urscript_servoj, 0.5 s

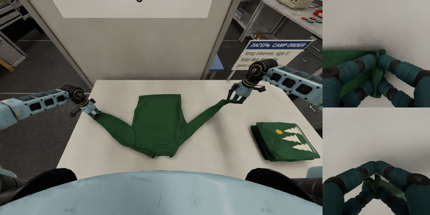R joints 88 67 -102 85 -89 75 29, 494 -412 131, 0 0 -100, -98 19 0, 0, tips 18 -5 131, 19 4 132, -19 8 130, -19 -8 130. L joints 78 66 -109 83 -92 59 71, 459 423 23, 0 0 -100, 61 79 0, 0, tips 18 9 129, 19 -7 128, -19 -8 129, -19 8 129. Torso joints 750. Base. Head 0 57. Camera 123 0 636, 54 0 -84, 0 -100 0
servoj([1.5359, 1.1711, -1.7870, 1.4876, -1.5600, 1.3176, 0.5090]) # right
rq_move(255) # right
set_thumb([0.018, -0.005, 0.131]) # right
set_index([0.019, 0.004, 0.132]) # right
set_middle([-0.019, 0.008, 0.130]) # right
set_ring([-0.019, -0.008, 0.130]) # right
servoj([1.3540, 1.1565, -1.9024, 1.4478, -1.6016, 1.0341, 1.2335]) # left
rq_move(255) # left
set_thumb([0.018, 0.009, 0.129]) # left
set_index([0.019, -0.007, 0.128]) # left
set_middle([-0.019, -0.008, 0.129]) # left
set_ring([-0.019, 0.008, 0.129]) # left
set_torso([0.750])
set_base([0.000, 0.000, 0.0000])
set_head([-0.0002, 1.0005])

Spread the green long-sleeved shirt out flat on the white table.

servoj([1.5255, 1.1692, -1.7887, 1.4754, -1.5607, 1.3069, 0.5030]) # right
set_thumb([0.019, 0.020, 0.115]) # right
set_index([0.019, -0.032, 0.103]) # right
set_middle([-0.019, -0.024, 0.108]) # right
set_ring([-0.019, 0.025, 0.107]) # right
servoj([1.3523, 1.1548, -1.9029, 1.4457, -1.6015, 1.0324, 1.2341]) # left
set_thumb([0.019, -0.011, 0.118]) # left
set_index([0.019, 0.021, 0.110]) # left
set_middle([-0.019, 0.021, 0.109]) # left
set_ring([-0.019, -0.021, 0.109]) # left
